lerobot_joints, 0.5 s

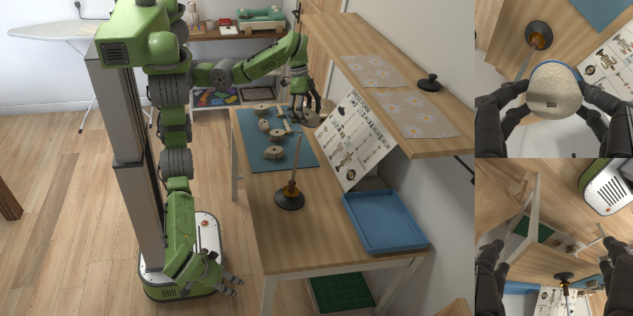R joints 89 -5 81 13 147 143 -90, 178 -568 121, 36 37 -86, -64 76 6, 126, tips 18 -74 147, 18 74 147, -18 74 147, -18 -74 147. L joints -31 20 71 38 64 -139 -54, 549 -135 363, 20 -33 -92, 80 60 -4, 57, tips 18 36 146, 18 -38 146, -18 -38 146, -18 38 147. Torso joints 767. Base. Camera 154 -1090 1049, 11 74 -67, 99 -14 1
{"right_j1.pos": 89.2, "right_j2.pos": -5.2, "right_j3.pos": 81.2, "right_j4.pos": 12.9, "right_j5.pos": 146.9, "right_j6.pos": 142.7, "right_j7.pos": -90.5, "right_grip.pos": 100, "right_thumb_x.pos": 18.4, "right_thumb_y.pos": -73.8, "right_thumb_z.pos": 146.7, "right_index_x.pos": 18.4, "right_index_y.pos": 73.7, "right_index_z.pos": 146.7, "right_middle_x.pos": -18.4, "right_middle_y.pos": 73.7, "right_middle_z.pos": 146.7, "right_ring_x.pos": -18.4, "right_ring_y.pos": -73.7, "right_ring_z.pos": 146.7, "left_j1.pos": -30.6, "left_j2.pos": 20.0, "left_j3.pos": 70.8, "left_j4.pos": 37.9, "left_j5.pos": 64.2, "left_j6.pos": -138.7, "left_j7.pos": -53.7, "left_grip.pos": 46, "left_thumb_x.pos": 18.5, "left_thumb_y.pos": 35.8, "left_thumb_z.pos": 146.4, "left_index_x.pos": 18.4, "left_index_y.pos": -37.6, "left_index_z.pos": 146.3, "left_middle_x.pos": -18.4, "left_middle_y.pos": -38.0, "left_middle_z.pos": 146.5, "left_ring_x.pos": -18.4, "left_ring_y.pos": 37.8, "left_ring_z.pos": 146.5, "t1.pos": 766.7, "forward.pos": 0.0, "left.pos": 0.0, "turn_left.pos": 0.0}

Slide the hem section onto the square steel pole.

{"right_j1.pos": 89.2, "right_j2.pos": -5.4, "right_j3.pos": 82.1, "right_j4.pos": 12.6, "right_j5.pos": 146.5, "right_j6.pos": 143.3, "right_j7.pos": -90.8, "right_grip.pos": 100, "right_thumb_x.pos": 18.4, "right_thumb_y.pos": -73.8, "right_thumb_z.pos": 146.7, "right_index_x.pos": 18.4, "right_index_y.pos": 73.6, "right_index_z.pos": 146.7, "right_middle_x.pos": -18.4, "right_middle_y.pos": 73.6, "right_middle_z.pos": 146.7, "right_ring_x.pos": -18.4, "right_ring_y.pos": -73.6, "right_ring_z.pos": 146.7, "left_j1.pos": -34.0, "left_j2.pos": 30.3, "left_j3.pos": 62.9, "left_j4.pos": 35.0, "left_j5.pos": 79.3, "left_j6.pos": -142.0, "left_j7.pos": -77.1, "left_grip.pos": 34, "left_thumb_x.pos": 18.4, "left_thumb_y.pos": 28.1, "left_thumb_z.pos": 145.0, "left_index_x.pos": 18.4, "left_index_y.pos": -24.3, "left_index_z.pos": 144.4, "left_middle_x.pos": -18.4, "left_middle_y.pos": -23.7, "left_middle_z.pos": 143.7, "left_ring_x.pos": -18.4, "left_ring_y.pos": 23.4, "left_ring_z.pos": 144.0, "t1.pos": 763.1, "forward.pos": -0.1, "left.pos": 0.1, "turn_left.pos": 0.0}
